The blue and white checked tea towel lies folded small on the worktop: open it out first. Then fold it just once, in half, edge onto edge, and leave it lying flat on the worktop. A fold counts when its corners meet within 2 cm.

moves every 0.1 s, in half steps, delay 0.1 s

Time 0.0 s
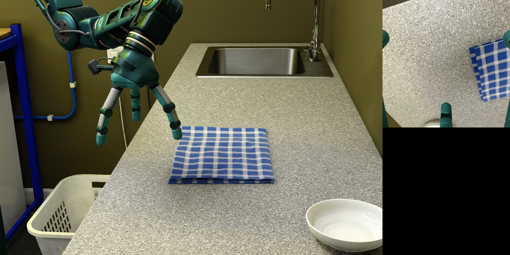C520 R470591510500600500579500562148t500416653i573542653m427542653e434549561

hold
R506500509498494498500
R517500523495484495500
R530502534497476497500
R538502543502470502500
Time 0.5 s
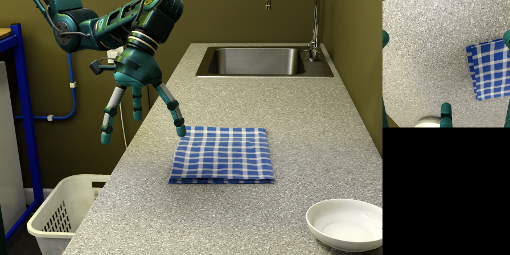C520 R473591514502600498572500569148t500416653i573542653m427542653e433551565

R543502546503466505500
R544504547503464503500
R544504547500464502500
R544502547500464500500
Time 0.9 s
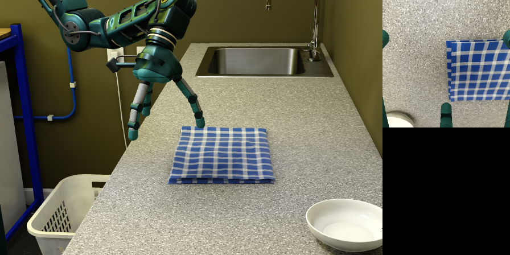C520 R482592524499600500553500585148t500416653i573542653m427542653e436552570

R544502547500464498500
R544502547502464498500
R544502547500464500500
R544502547500464500500
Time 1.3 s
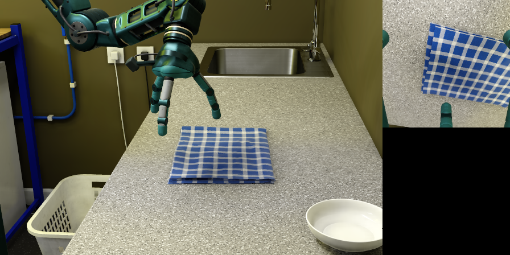C520 R490592532500600500532500595148t500416653i573542653m427542653e438552575

R544502549500464500500
R544502547500464498500
R544502547500464498500
R542502548502464500500
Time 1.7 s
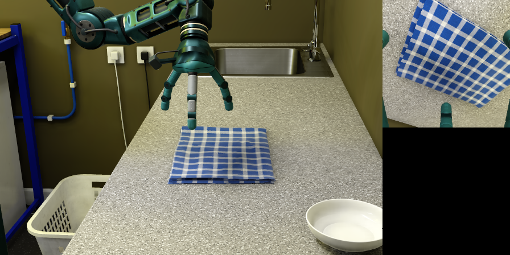C520 R501593544500600499502501600148t500416653i573542653m427542653e440552581

R544502547502464500500
R544502547500464500500
R541502546500466498500
R539502544500468498500
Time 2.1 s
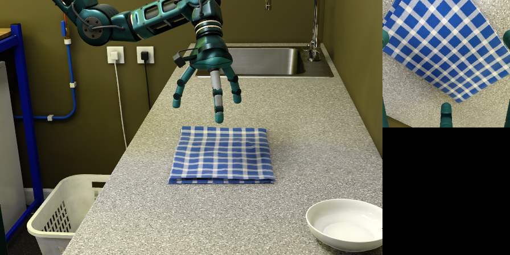C520 R510594554500600500476500597148t500416653i573542653m427542653e443551585

R533502538500474500500
R527500529500478500500
R519500518502486500500
hold
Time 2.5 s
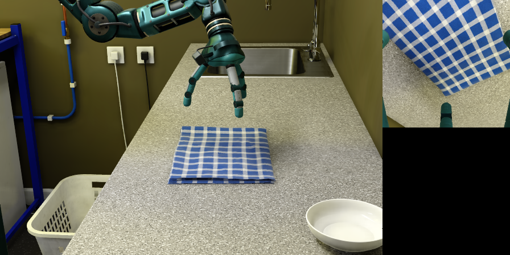C520 R516594560500600500461500592148t500416653i573542653m427542653e445549588

hold
R498500500
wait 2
R500502500
R500512500e498512500
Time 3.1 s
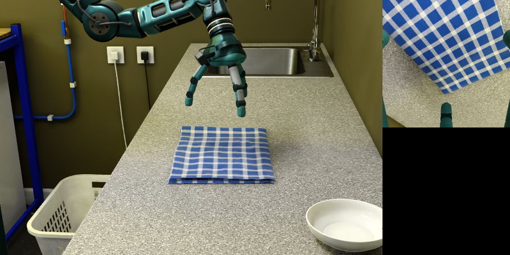C520 R516594560500600500461500592148t500416653i573542653m427542653e445549588

R500528500e498530500
R500544500e498544500
R500552500e498548500
R500554500e498548500
